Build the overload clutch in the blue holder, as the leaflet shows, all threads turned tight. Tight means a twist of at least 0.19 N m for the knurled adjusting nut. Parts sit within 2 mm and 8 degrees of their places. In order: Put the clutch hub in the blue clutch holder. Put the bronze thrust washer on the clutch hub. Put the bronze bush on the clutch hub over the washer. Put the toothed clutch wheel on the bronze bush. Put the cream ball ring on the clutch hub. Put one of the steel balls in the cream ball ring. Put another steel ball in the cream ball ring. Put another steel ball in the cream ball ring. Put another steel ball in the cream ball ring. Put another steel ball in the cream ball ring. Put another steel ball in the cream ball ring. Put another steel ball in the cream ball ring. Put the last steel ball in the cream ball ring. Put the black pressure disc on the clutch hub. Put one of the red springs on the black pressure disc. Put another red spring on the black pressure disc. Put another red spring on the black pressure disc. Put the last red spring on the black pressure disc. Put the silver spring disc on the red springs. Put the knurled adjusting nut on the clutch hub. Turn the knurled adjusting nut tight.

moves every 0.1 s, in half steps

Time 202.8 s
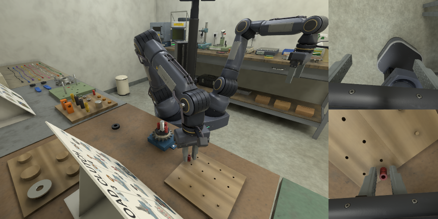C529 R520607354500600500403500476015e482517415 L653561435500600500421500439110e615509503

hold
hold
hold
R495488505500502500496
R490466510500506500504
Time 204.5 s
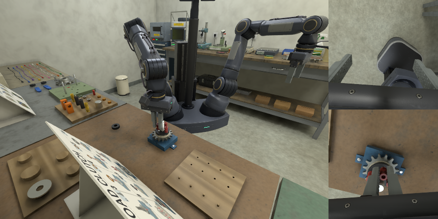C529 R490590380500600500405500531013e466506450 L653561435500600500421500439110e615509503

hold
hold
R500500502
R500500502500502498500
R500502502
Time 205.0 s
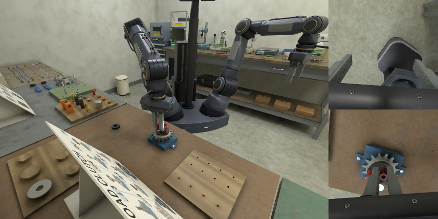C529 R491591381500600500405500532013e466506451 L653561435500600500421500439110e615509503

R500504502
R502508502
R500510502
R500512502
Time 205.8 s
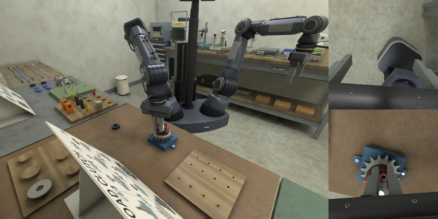C529 R491595381500600500405500532013e466507449 L653561435500600500421500439110e615509503

R500500502
hold
hold
R500500500500500500510
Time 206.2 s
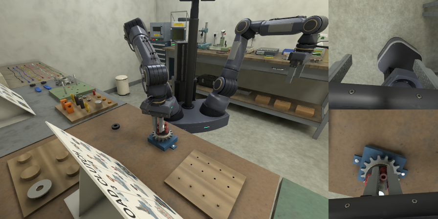C529 R491595381500600500405500532013e466507449 L653561435500600500421500439110e615509503

R500500500500500500507
hold
hold
hold
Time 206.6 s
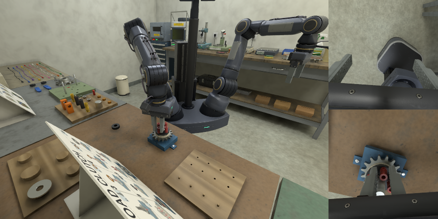C529 R491595381500600500405500532020e466507449 L653561435500600500421500439110e615509503

hold
R500488502
R500462502
R487446501498498500500
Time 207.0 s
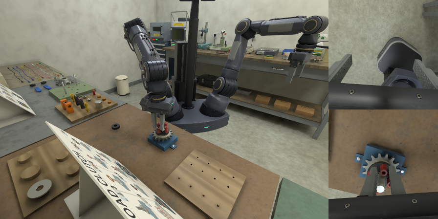C529 R491590381500600500405500532020e466506450 L653561435500600500421500439110e615509503

R460450498496496501500
R430466493496496501500
R408490491494494501500
R394508488493492503500
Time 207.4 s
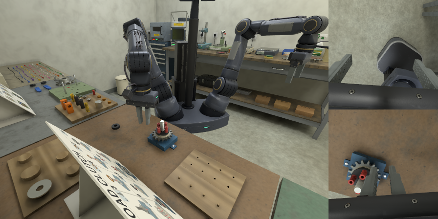C529 R474585379500600496404501528020e464506456 L653561435500600500421500439110e615509503

R390514489493492503500
R392514487491492502500
R394514488491492502500
R394514488491492502500
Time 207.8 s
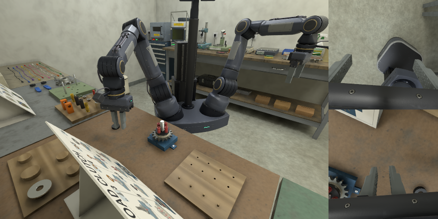C529 R451588376499599490402501522020e463507456 L653561435500600500421500439110e615509503

R393514483491492502500
R395514476491492504500
R401514467491492504500
R403516457491492502500
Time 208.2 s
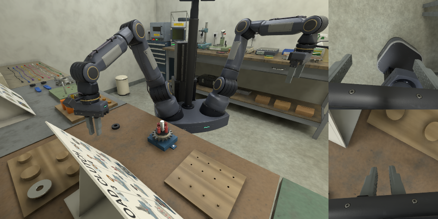C529 R428592370498599483401501516020e462508448 L653561435500600500421500439110e615509503

R407516446491490502500
R418514434489490502500
R433514420489492502500
R448512409491492502500
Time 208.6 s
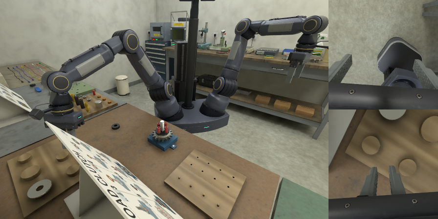C529 R411595354499597477400501509020e457516431 L653561435500600500421500439110e615509503

R460512401491494502500
R469510397492494500500
R473510398492494500500
R476514409494494501500
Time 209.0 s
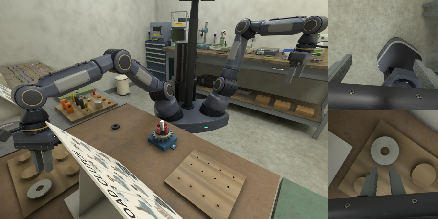C529 R403598332500596472400501504020e451531413 L653561435500600500421500439110e615509503

R483524435494496501500
R491526463496498501500
R496510489
R500500498
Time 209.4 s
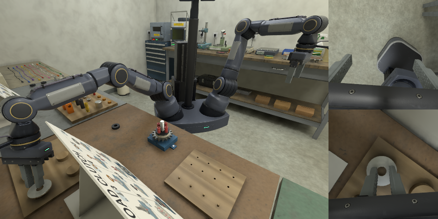C529 R401602325500596471400500502020e448542405 L653561435500600500421500439110e615509503

hold
hold
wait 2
R504496501
hold
